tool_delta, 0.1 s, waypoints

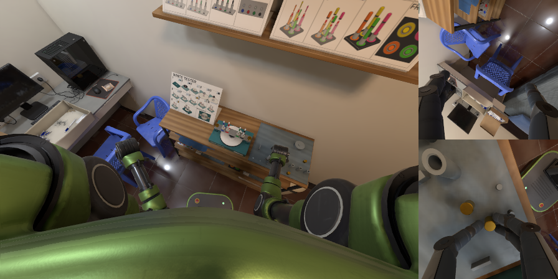R 437 960 323, -4 100 -3, -74 -5 -67, 17, tips 0 -17 145, 12 16 147, -12 18 147. L -435 765 269, -35 82 45, -13 44 -89, 126, tips 0 75 145, 12 -74 147, -12 -74 147. Base. Camera 989, 0 90 44, 100 0 0

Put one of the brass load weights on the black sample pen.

R500500500500500500494t500502500i500498500m500496500 L500500500501501501500i500500500m500500500 B499500500
